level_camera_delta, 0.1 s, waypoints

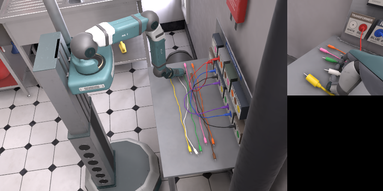R 42 1363 1279, -5 90 43, 99 0 12, 9, tips 18 29 105, 18 62 107, 6 45 62. Camera 1359, -10 76 64, 99 13 0

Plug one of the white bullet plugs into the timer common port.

R501500494499500499494t500504501i500496500m500499512
